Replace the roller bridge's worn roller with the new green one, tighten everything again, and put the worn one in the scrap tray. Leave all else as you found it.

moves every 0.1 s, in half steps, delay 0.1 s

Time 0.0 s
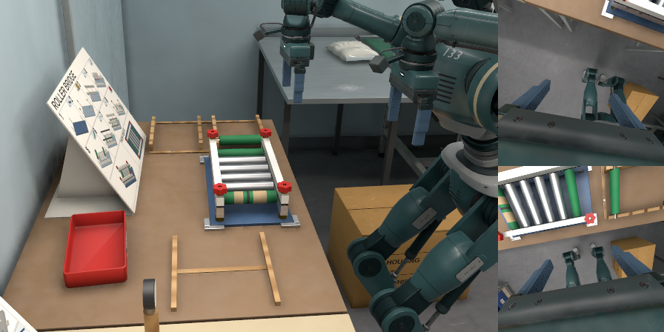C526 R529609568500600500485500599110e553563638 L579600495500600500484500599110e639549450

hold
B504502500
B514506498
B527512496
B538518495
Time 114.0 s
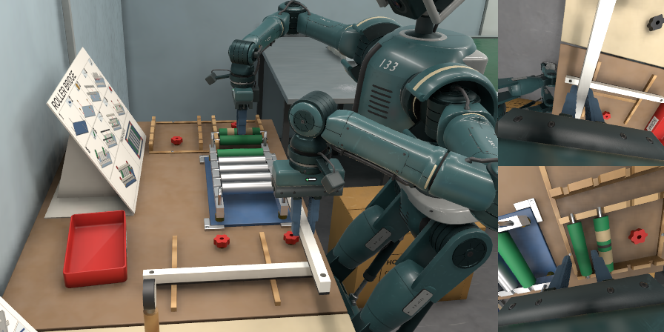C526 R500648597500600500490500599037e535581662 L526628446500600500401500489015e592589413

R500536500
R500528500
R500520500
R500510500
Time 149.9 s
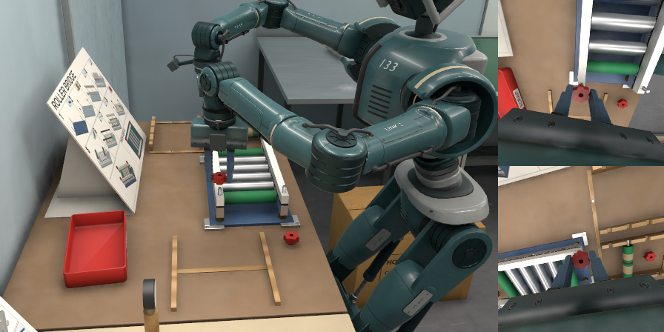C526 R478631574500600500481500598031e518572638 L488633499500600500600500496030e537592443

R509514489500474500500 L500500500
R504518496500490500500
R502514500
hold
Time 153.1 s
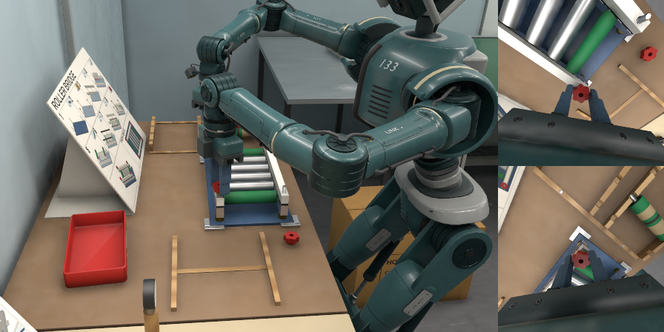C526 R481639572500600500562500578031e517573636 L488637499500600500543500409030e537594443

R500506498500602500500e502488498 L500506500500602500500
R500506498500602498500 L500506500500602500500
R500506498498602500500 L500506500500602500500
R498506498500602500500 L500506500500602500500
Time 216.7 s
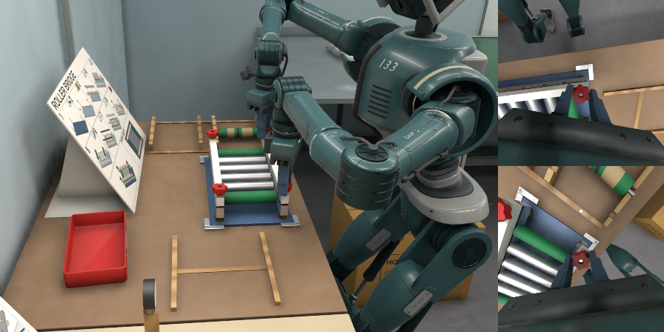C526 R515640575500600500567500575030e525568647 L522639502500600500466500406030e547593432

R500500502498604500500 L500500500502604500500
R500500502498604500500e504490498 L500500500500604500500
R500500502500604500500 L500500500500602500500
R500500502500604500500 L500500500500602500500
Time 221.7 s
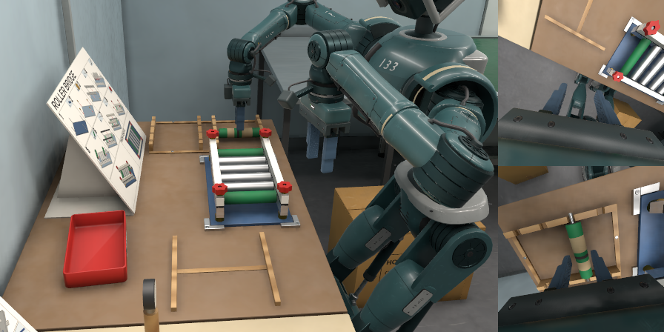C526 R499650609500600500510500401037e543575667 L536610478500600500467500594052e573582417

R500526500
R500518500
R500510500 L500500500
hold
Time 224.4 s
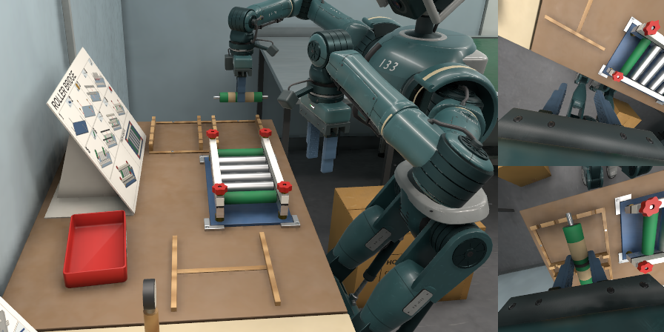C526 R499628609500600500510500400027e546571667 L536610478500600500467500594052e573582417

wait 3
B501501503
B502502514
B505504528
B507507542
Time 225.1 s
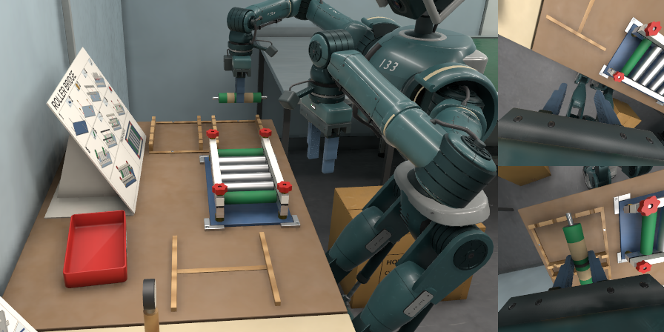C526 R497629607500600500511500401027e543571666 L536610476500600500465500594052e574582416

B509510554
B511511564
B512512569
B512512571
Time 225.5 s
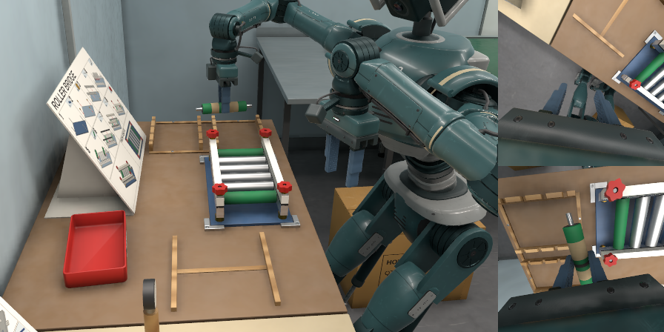C526 R484629581500600500530500404027e515571644 L547610459500600500449500586052e599582407

B512512570
B511511566
B510510559
B508509549
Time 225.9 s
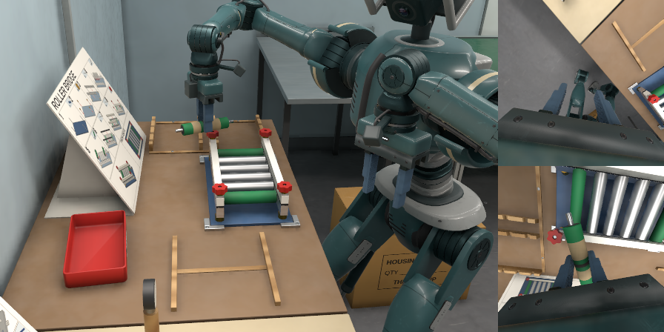C526 R476629553500600500547500412027e498571624 L561610445500600500433500575052e618582403

B506506537
B504504522
B502501508
hold
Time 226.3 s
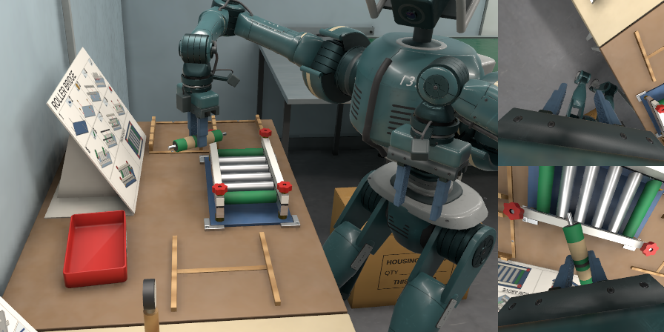C526 R475629534500600500557500418027e487571608 L571610437499600500425499566052e633582403

hold
hold
hold
R494500478500492502500
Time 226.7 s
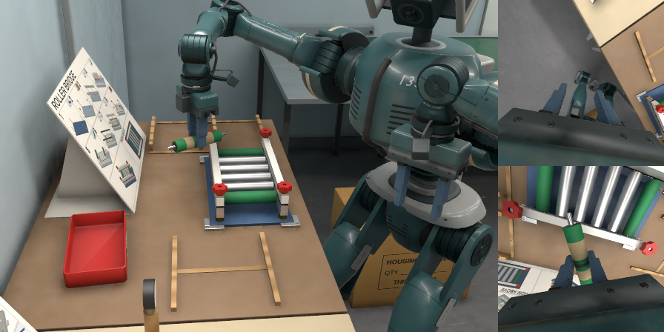C526 R474629534500600500557500418027e487571608 L571610437500600500425500566052e633582403

R487500455500480504500
R479498431500472506500
R474498416498466506500
R473498406499460508500
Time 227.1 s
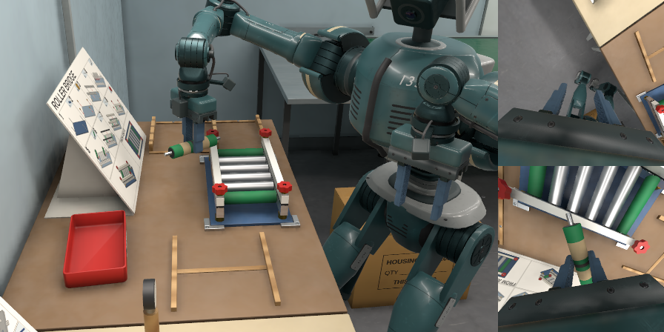C526 R472629525498600500567502426027e484568599 L571610437500600500425500566052e633582403

R473498402501458508500
R473498402501458508500e487488405
R471500402501460508500e493492406
R471498404501460510500e499496406
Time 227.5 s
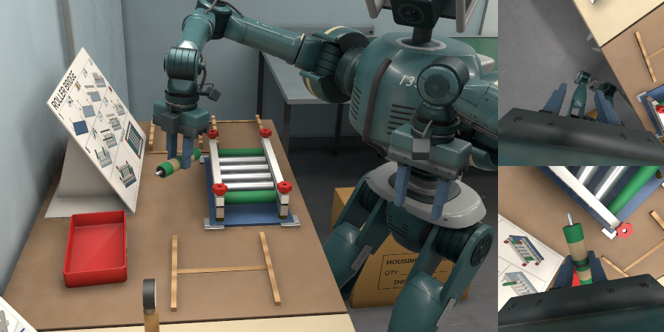C526 R466629504493600500586506450027e479566578 L571610437500600500425500566052e633582403

R471498404501460510500
R467500404503458510500
R460506411505458510500
R439518438503460510500
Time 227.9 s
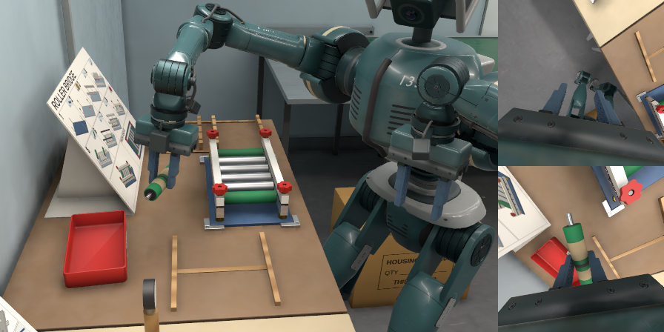C526 R459629483487599498597513479027e480567557 L571610437500600500425500566052e633582403

R421530467503464508500
R419536490503470508500
R428534499503476508500
R444524502502484506500
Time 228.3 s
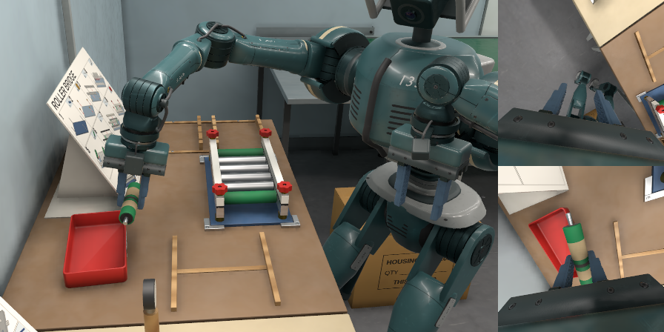C526 R444635474482598497598518507027e482574545 L571610437500600500425500566052e633582403

R460516503502490504500
R478508502500494502500
hold
hold
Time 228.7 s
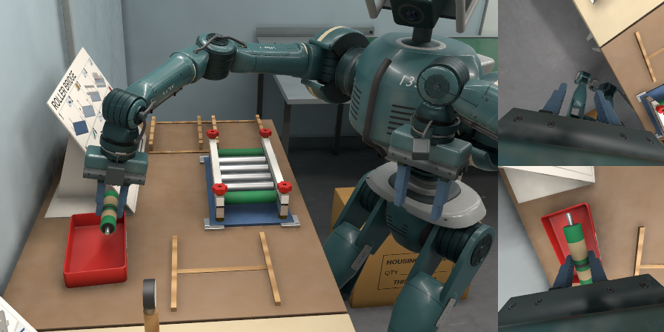C526 R435639474480598497597521516027e483578541 L571610437500600500425500566052e633582403

R500498502
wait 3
R500498502
hold
hold
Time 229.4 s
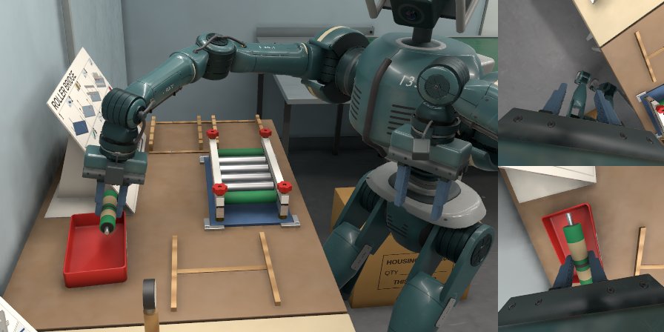C526 R435639474479598497596521516027e483578541 L571610437500600500425500566052e633582403

hold
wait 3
R494520498500498502500
R488542495500496504500
R485556493498494506500
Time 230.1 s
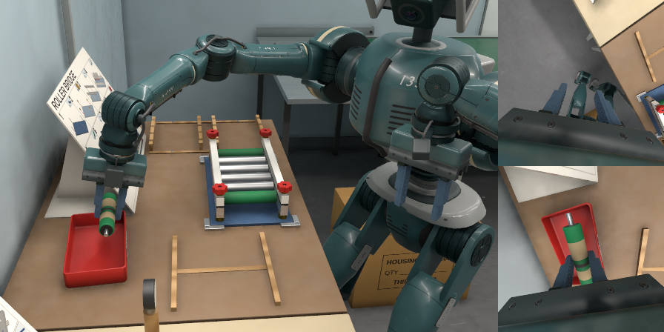C526 R434642474479598497596522517027e483579541 L571610437500600500425500566052e633582403

R483558493498494506500
R486548497498496504500
R492532497498496504500
R496516498
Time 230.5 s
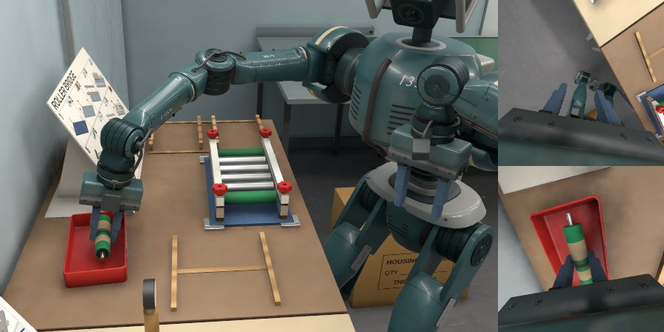C526 R431654473475597494595525520027e483586539 L571610437500600500425500566052e633582403

hold
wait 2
R500500500
R500504500
R500508498
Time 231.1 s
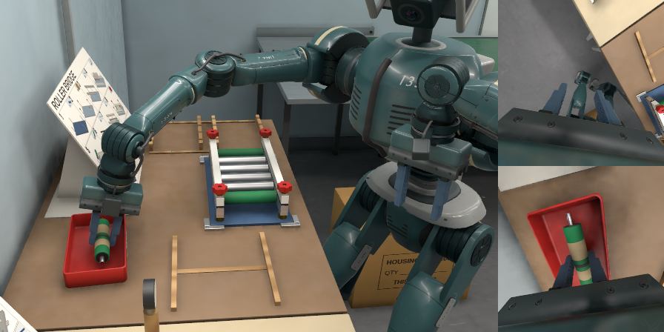C526 R431655473474596494594526521027e483587539 L571610437500600500425500566052e633582403

R500508500
R500508500
R500498500
R500498502
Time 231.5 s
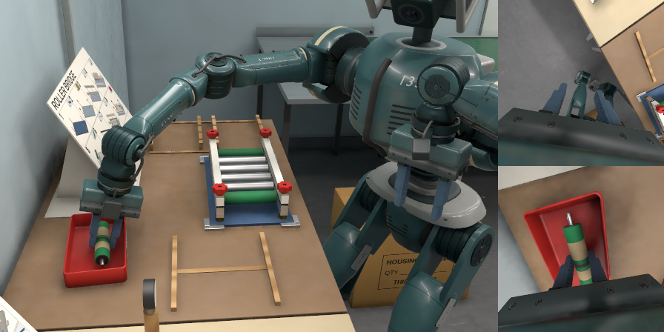C526 R431656472474596494594526521027e483588538 L571610437500600500425500566052e633582403

hold
hold
hold
hold
R500500500500500500510
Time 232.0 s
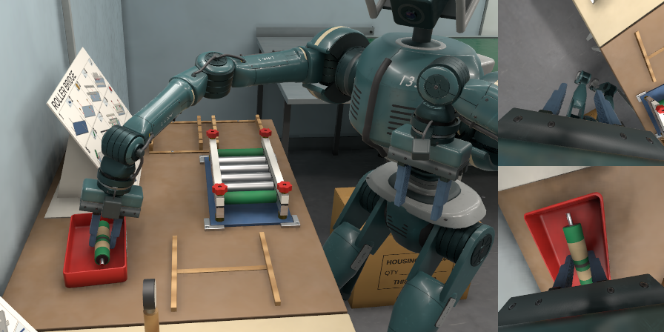C526 R431656473474597494594526521027e483588539 L571610437500600500425500566052e633582403

R500500500500500500508
hold
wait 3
R500498500
R504486502
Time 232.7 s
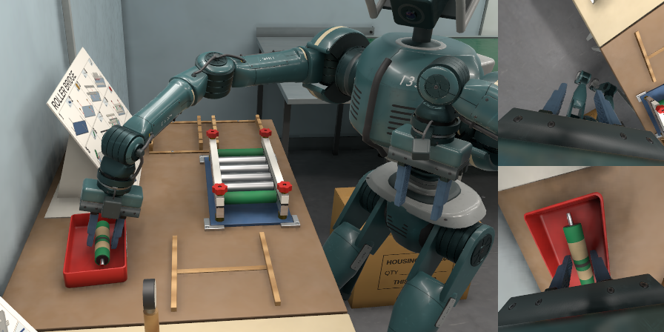C526 R431656473474597494594526521035e483588539 L571610437500600500425500566052e633582403

R508470501
R514448503
R520430505502500500520
R530418506502500498500
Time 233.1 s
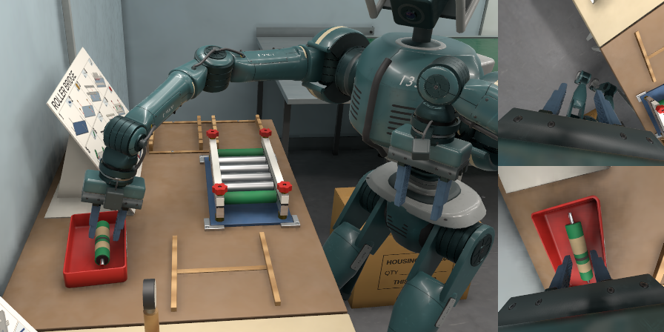C526 R433650473474596494594526521035e482584541 L571610437500600500425500566052e633582403

R544418505502500494500
R557422506501500492500
R567426505501500490500
R569430505503500488500
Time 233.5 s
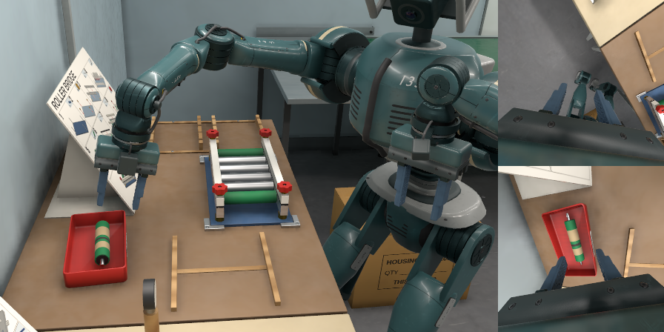C526 R442632474477597495595523521055e482573547 L571610437500600500425500566052e633582403

R571430505503500488500
R567436505503500490500
R558442504503500490500
R546456503503500492500
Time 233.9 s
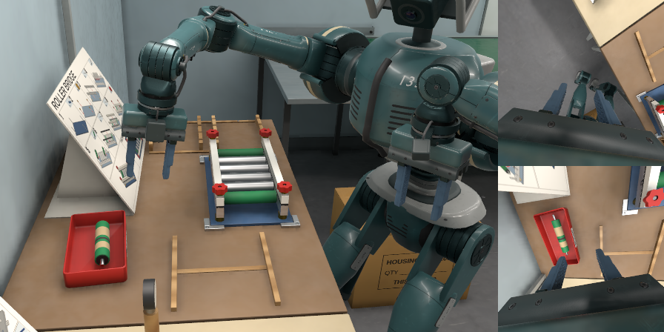C526 R457617476485599497596516522055e483565550 L571610437500600500425500566052e633582403

R534466502502500494500
R518482501
hold
hold
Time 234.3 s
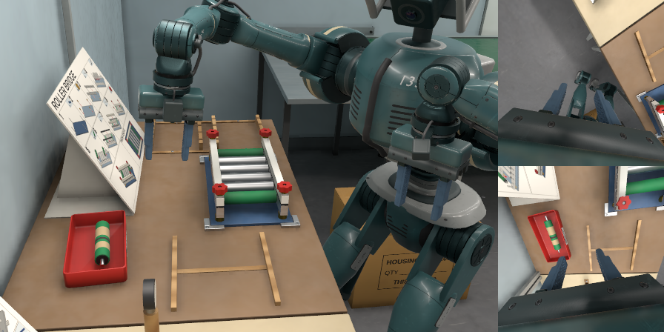C526 R464609476489599498597511521055e484561550 L571610437500600500425500566052e633582403

hold
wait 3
R500502498
hold
R500500500
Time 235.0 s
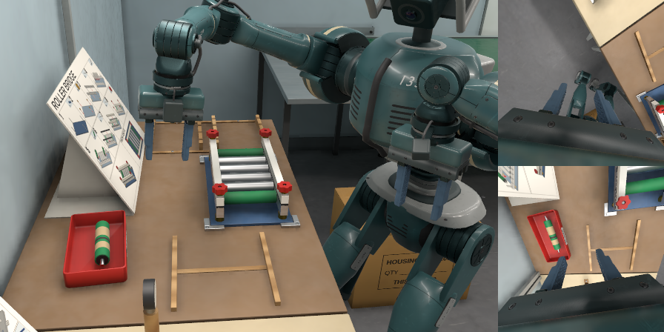C526 R464609476489599498597511522055e484561550 L571610437500600500425500566052e633582403

hold
hold
hold
hold
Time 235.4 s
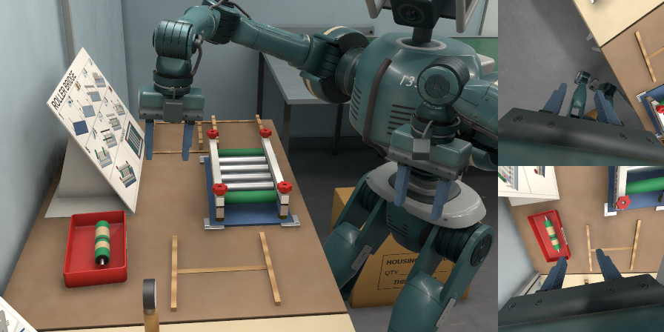C526 R464609476489599498597511522055e484561550 L571610437500600500425500566052e633582403

hold
hold
hold
hold
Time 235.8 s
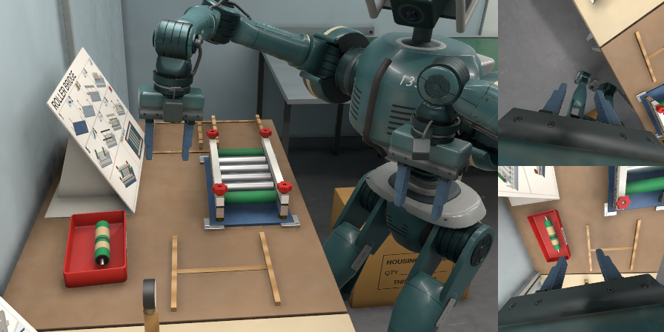C526 R464609476489599498597511522055e484561550 L571610437500600500425500566052e633582403

done
